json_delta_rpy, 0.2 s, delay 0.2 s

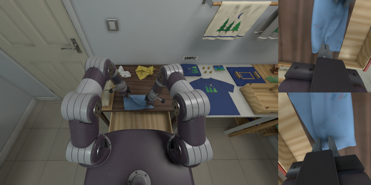R 429 -70 797, 3 22 -98, 99 -13 0, 24. L 461 91 862, 1 -21 -98, -100 0 -1, 2. Base. Head 0 57. Camera 12 0 1631, 54 0 -84, 0 -100 0

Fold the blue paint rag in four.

{"right": {"position": {"x": -0.3, "y": 0.0, "z": -0.8}, "rotation": {"roll": -0.1, "pitch": 0.2, "yaw": 0.0}, "grip": 0.21}, "left": {"grip": 0.00}}
